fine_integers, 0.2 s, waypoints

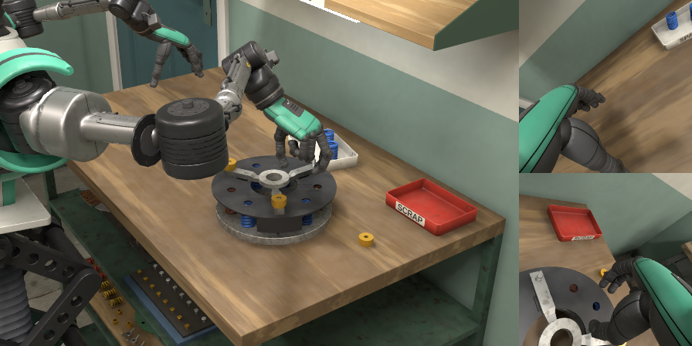R 497 -318 130, 0 -1 -100, 61 -79 0, 48, tips 15 15 124, 24 78 125, 6 78 125, -10 41 65, -22 39 59. L 485 154 149, 0 0 -100, -100 0 0, 96, tips 15 12 123, 21 -106 124, 4 -106 125, -13 -107 122, -28 -104 102. Base. Camera -244 -1310 796, 48 73 -48, 84 -55 0
49682,-31751,12964,29665,10172,-43,4777,1463,1497,12419,2424,7767,12502,578,7781,12469,-990,4084,6529,-2173,3944,5895,48500,15361,14857,22207,-22219,95,9600,1509,1202,12308,2107,-10567,12423,402,-10621,12530,-1250,-10690,12154,-2811,-10438,10221,0,0,0

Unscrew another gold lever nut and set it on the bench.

46764,-26013,12940,30968,5021,-196,4798,1473,1420,12418,2422,7772,12499,574,7735,12459,-993,4034,6564,-2116,3947,5942,48512,15375,14889,22204,-22220,108,9600,1509,1201,12308,2107,-10567,12423,401,-10620,12530,-1251,-10690,12154,-2811,-10438,10221,5,1,1
